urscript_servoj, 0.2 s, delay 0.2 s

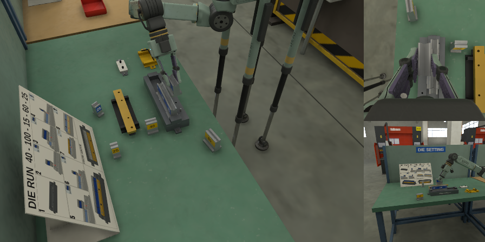R joints 22 95 -61 106 109 -83 -1, 592 352 159, -8 55 -83, 100 3 -7, 24. Torso joints 582. Base. Camera 845 1095 824, -24 -62 -75, -93 37 0
servoj([0.3769, 1.6652, -1.0731, 1.8457, 1.9069, -1.4406, -0.0178])
rq_move(205)
set_torso([0.582])
set_base([0.000, 0.000, 0.0000])

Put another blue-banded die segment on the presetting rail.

servoj([0.6257, 1.5834, -0.9870, 1.9147, 2.0073, -1.5604, -0.1378])
rq_move(228)
set_torso([0.580])
set_base([0.000, 0.000, -0.0001])
